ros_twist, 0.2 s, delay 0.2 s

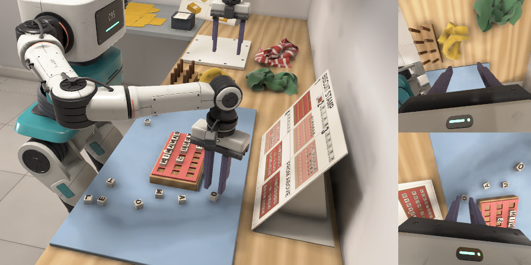R 540 -347 59, 0 0 -100, -96 28 0, 27. L 482 227 204, 0 0 -100, 100 -2 0, 77. Base. Camera 602 -1035 664, -13 83 -55, 98 19 5

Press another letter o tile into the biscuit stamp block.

right_twist: {linear: {x: 0.000, y: 0.001, z: -0.046}, angular: {x: 0.02, y: -0.01, z: 0.02}}
right_gripper: {position: 0.027}
left_twist: {linear: {x: 0.000, y: 0.000, z: 0.000}, angular: {x: 0.00, y: 0.00, z: 0.00}}
left_gripper: {position: 0.077}
cmd_vel: {linear: {x: 0.000, y: 0.000}, angular: {z: 0.00}}
